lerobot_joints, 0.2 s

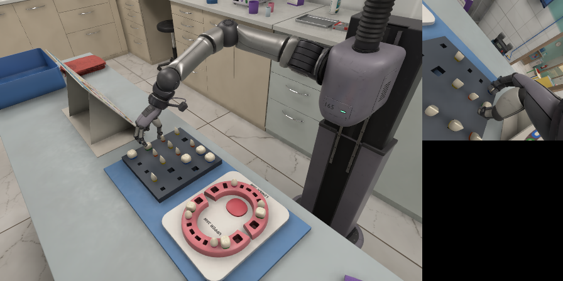R joints 125 70 44 90 -96 -43 30, 560 -371 86, 0 1 -100, 99 -11 0, 38, tips 12 14 105, 20 64 106, 5 64 106, -8 34 56. Torso joints 757. Base. Camera 837 300 645, -47 -61 -64, -76 64 -5
{"j1.pos": 125.3, "j2.pos": 69.6, "j3.pos": 43.7, "j4.pos": 89.7, "j5.pos": -95.5, "j6.pos": -43.4, "j7.pos": 29.6, "grip.pos": 47, "thumb_x.pos": 12.1, "thumb_y.pos": 13.6, "thumb_z.pos": 104.8, "index_x.pos": 19.9, "index_y.pos": 64.3, "index_z.pos": 105.6, "middle_x.pos": 5.0, "middle_y.pos": 64.4, "middle_z.pos": 105.6, "ring_x.pos": -8.1, "ring_y.pos": 34.1, "ring_z.pos": 55.6, "t1.pos": 756.7, "forward.pos": 0.0, "left.pos": 0.0, "turn_left.pos": 0.0}

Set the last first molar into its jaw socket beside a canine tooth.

{"j1.pos": 118.4, "j2.pos": 69.0, "j3.pos": 44.6, "j4.pos": 80.5, "j5.pos": -83.3, "j6.pos": -36.7, "j7.pos": 10.0, "grip.pos": 47, "thumb_x.pos": 12.2, "thumb_y.pos": 13.5, "thumb_z.pos": 104.8, "index_x.pos": 19.9, "index_y.pos": 65.1, "index_z.pos": 105.5, "middle_x.pos": 5.0, "middle_y.pos": 64.5, "middle_z.pos": 105.6, "ring_x.pos": -8.1, "ring_y.pos": 34.1, "ring_z.pos": 55.7, "t1.pos": 756.7, "forward.pos": -0.2, "left.pos": -0.1, "turn_left.pos": 0.0}
